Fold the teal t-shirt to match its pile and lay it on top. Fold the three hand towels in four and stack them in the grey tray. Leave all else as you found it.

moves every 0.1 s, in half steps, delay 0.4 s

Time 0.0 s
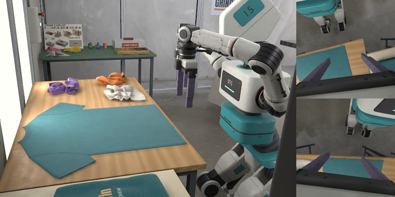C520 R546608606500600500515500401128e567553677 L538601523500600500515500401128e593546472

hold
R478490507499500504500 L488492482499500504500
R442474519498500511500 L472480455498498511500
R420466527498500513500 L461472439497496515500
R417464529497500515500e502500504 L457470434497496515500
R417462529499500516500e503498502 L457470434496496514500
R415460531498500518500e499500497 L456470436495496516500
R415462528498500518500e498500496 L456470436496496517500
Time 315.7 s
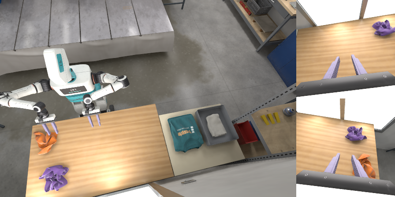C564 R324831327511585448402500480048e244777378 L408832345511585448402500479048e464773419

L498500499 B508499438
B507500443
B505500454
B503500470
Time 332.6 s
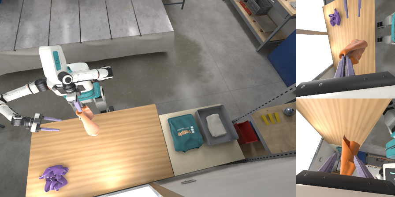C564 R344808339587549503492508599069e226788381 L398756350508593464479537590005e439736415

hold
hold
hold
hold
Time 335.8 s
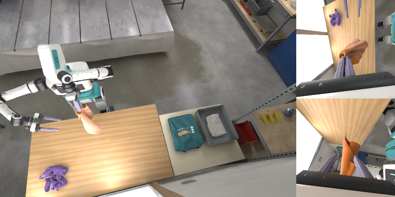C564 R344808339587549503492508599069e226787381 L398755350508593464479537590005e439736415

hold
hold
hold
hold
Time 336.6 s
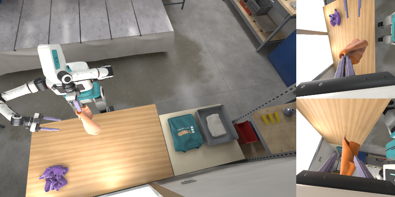C564 R344808339587549503492508599069e226787381 L398755350508593464479537590005e439736415

hold
hold
hold
hold
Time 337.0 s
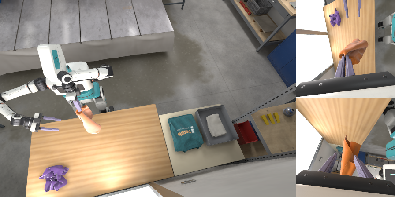C564 R344808339587549503492508599069e226787381 L398755350508593464479537590005e439736415

hold
hold
hold
hold
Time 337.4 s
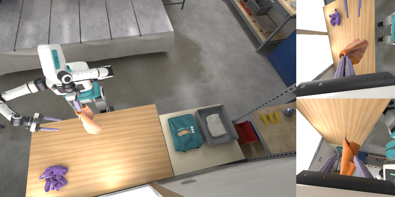C564 R344808339587549503492508599069e226787381 L398755350508593464479537590005e439736415

hold
hold
hold
hold
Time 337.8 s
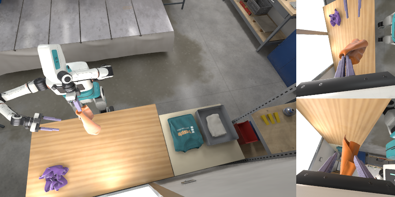C564 R344808339587549503492508599069e226787381 L398755350508593464479537590005e439736415

hold
hold
hold
hold
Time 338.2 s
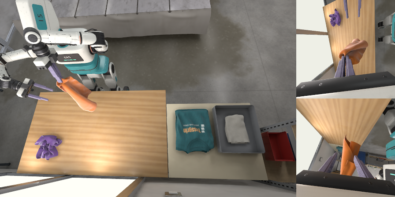C569 R308740355585549484514508599069e203719422 L363687353500593463499537593005e418667408

hold
hold
hold
hold
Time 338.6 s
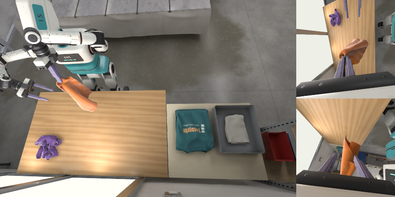C569 R308740355585549484514508599069e203719422 L363687353500593463499537593005e418667408

hold
hold
hold
hold
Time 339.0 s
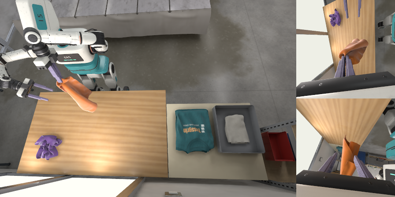C569 R308740355585549484514508599069e203719422 L363687353500593463499537593005e418667408

hold
hold
hold
hold
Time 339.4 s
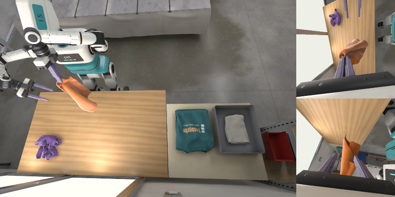C569 R308740355585549484514508599069e203719422 L363687353500593463499537593005e418667408

hold
hold
hold
hold
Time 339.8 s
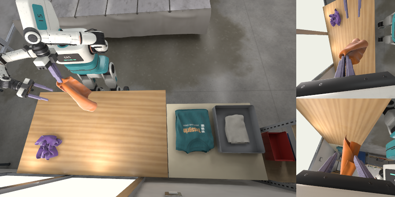C569 R308740355585549484514508599069e203719422 L363687353500593463499537593005e418667408

hold
hold
hold
hold
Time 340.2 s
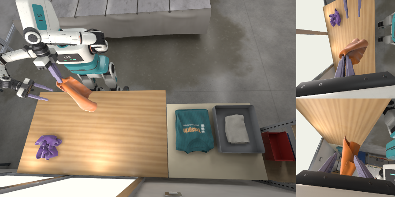C569 R308740355585549484514508599069e203719422 L363687353500593463499537593005e418667408

hold
hold
hold
hold
hold
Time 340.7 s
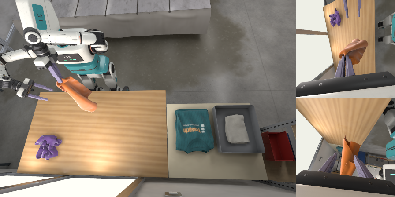C569 R308740355585549484514508599069e203719422 L363687353500593463499537593005e418667408

hold
L501500496501504498500
R498502499 L503500490499512496500e497496503
R498504499 L503500484500518494500e496494507
R498504499 L504500480499522491500e494498500
R498506499 L505502477499526489500e494504492
R498508499500502500500 L506504475499526489500
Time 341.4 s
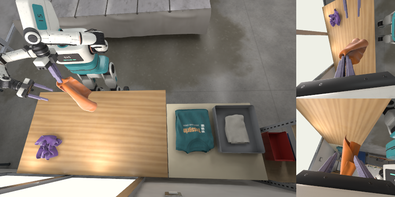C569 R308740355585549484514508599069e203719422 L364687353500593463502537593005e418667408

R498508499 L504502474499526489500
R497506501 L504502474499526489500
R497508501 L504502474499526489500
R498508499 L505504472499526489500
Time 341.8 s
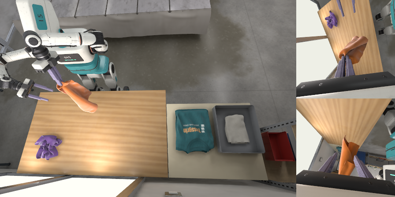C569 R308741354585549483514508599069e202719422 L365687348500593463521536591005e417667408

R498508499 L503504471499526489500e490500493
R496508499 L501504471499526489500e487496500
R498510499 L500504475499526489500e487498496
R498510499 L498504474497526489500
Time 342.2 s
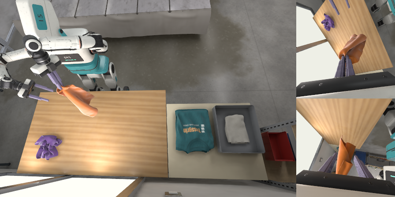C569 R308743355585549483515508599069e202720423 L366688341500593463544534583005e414669404

R498510499 L498506472497526489500
R497510501 L498506472497526491500
R497512501 L498506472497524491500
R498512499 L498508474497524489500
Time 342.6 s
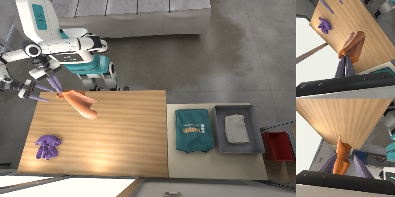C569 R307745354585549483515508599069e202720423 L366689335500593462562530573005e412669403

R498512499 L498510474495526488500
R497512501 L496510472495526490500
R499514502 L498510472495524490500
R498516499 L496512472495524488500
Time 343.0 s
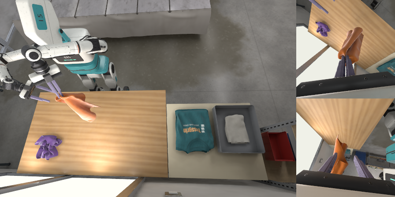C569 R307747354585549483515508599069e202721424 L365691329500592461576525559005e410671400

R498518499 L497514470495524488500
R498518499 L497518470497524489500
R500524500 L498522468497524489490
R500528500 L498526466497524489500
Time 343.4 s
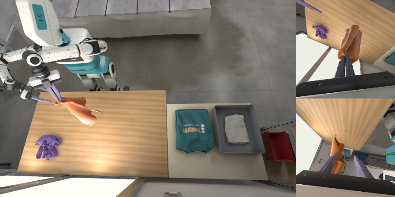C569 R306750354585549483515508599069e201722424 L365693323500590457588520543004e409673397

R499530502 L498532468499522489500
R500532500 L498536472501516492500
R498528499 L498530479500512494500
R498520499 L498520485499508496500
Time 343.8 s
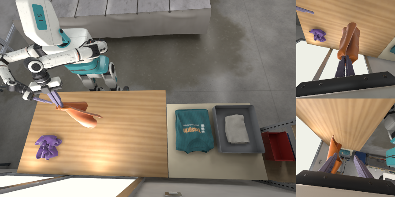C569 R306755354585549483515508599069e201724424 L364698316500590456596513525004e408676394

R500510500 L500510494
L500504500500502500500
hold
hold
